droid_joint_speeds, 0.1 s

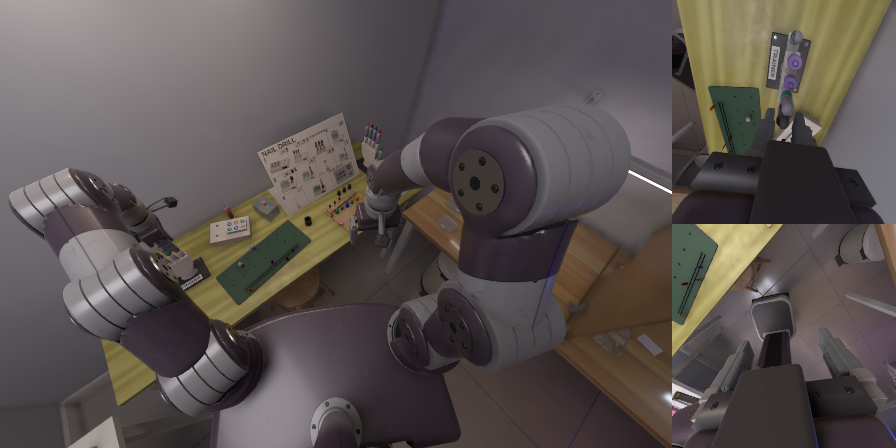R joints -9 -5 23 125 0 37 9, 317 -149 1115, 0 0 -100, 0 -100 0, 94. L joints 36 42 23 73 0 42 85, 446 466 990, 0 0 -100, 86 51 0, 27. Torso joints 813. Base. Camera 12 -8 1676, 53 -8 -84, -14 -99 0

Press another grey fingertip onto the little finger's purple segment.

[-0.01, 0.00, 0.00, 0.00, 0.00, -0.01, 0.01, 0.00, 0.01, 0.01, 0.00, -0.01, 0.00, 0.00, -0.01, 0.71, 0.003, 0.000, 0.000, 0.00]
